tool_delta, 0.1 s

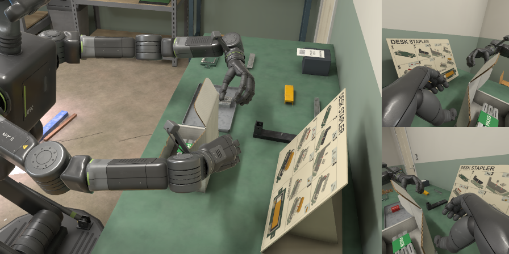R 64 663 893, -8 63 77, 89 -30 33, 46, tips 14 16 125, 21 77 125, 3 77 125, -12 78 122, -27 79 109. L 126 662 1158, -41 63 -66, -65 30 69, 46, tips 15 -16 125, 21 -77 126, 4 -77 125, -12 -78 122, -28 -80 110. Base. Camera 845, 1 56 83, 100 -1 0

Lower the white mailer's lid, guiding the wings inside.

R515490514t500500499i500500500r500500500l500500500 L515512513500500500501t500500500i500500500m500500500r500500500l500500500
